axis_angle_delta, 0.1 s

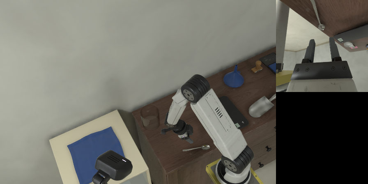R 384 29 112, -20 -42 -89, 89 -46 2, 34. Camera -254 447 1454, 59 -18 -78, -42 -90 -11

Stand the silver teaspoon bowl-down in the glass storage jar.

position: -1.0 0.1 -2.5; rotation: -0.27 0.27 0.92 5.4
